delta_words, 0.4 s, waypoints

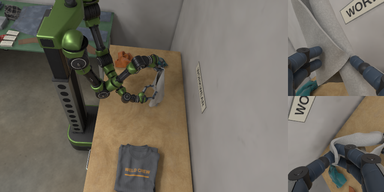R 246 1150 1054, 63 75 20, -52 60 -60, 0, tips 0 -6 146, 12 4 147, -12 5 147. L 219 1375 1016, 78 -22 59, 61 50 -62, 43, tips 0 31 146, 12 -30 147, -12 -30 147. Base. Camera 2432, 8 82 57, 99 -10 0

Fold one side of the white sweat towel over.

R right 0t500530481i500476486m500477487 L right 0 open 24t500512500i500488500m500488500 B500500500
